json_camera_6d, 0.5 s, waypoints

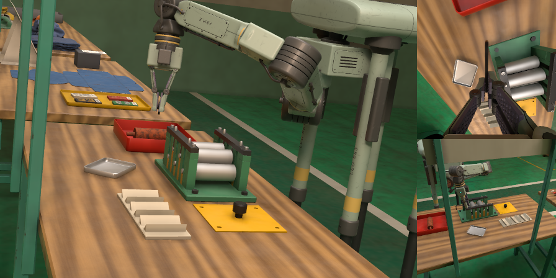R -124 -85 1735, -14 99 3, 99 14 3, 3. Base. Camera 474, 13 -97 -22
{"arm": {"position": [-0.124, -0.085, 1.735], "rotation": [-0.030, -0.035, 0.999, 0.990, 0.136, 0.035], "gripper": 0.003}, "base": [0.000, 0.000, 0.000]}

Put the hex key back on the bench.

{"arm": {"position": [-0.124, -0.085, 1.735], "rotation": [-0.030, -0.035, 0.999, 0.990, 0.137, 0.035], "gripper": 0.000}, "base": [0.008, -0.071, 0.000]}
